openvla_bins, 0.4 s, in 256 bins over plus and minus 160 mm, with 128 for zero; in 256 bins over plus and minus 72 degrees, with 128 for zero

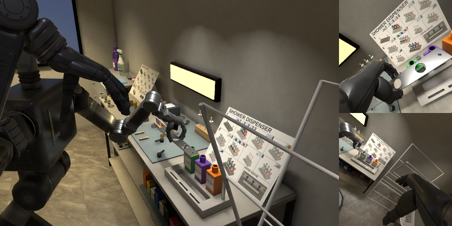R -154 -2 518, 2 93 37, 90 -18 39, 96, tips 15 -12 123, 21 106 124, 4 106 125, -13 107 122, -28 104 102. L 30 118 1181, 2 93 37, -89 19 -42, 39, tips 15 -21 124, 23 -74 125, 7 -74 126, -10 -43 56, -22 -42 51. Base. Camera 736, -2 -93 -37

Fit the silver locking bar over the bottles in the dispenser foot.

128 128 128 128 128 128 255 128 128 128 128 128 128 128 128 128 128 128 128 128 128 128 180 136 71 129 127 127 62 128 128 128 128 128 128 128 128 128 128 128 128 128 128 128 128 128 128
